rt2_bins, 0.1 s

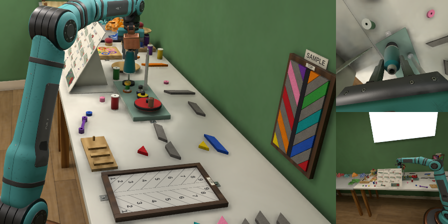R 704 398 151, 0 0 -100, 83 -56 0, 41. Base. Camera -262 -1081 690, 58 71 -41, 80 -60 8

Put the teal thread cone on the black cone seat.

0 128 128 121 128 128 128 183 128 128 128
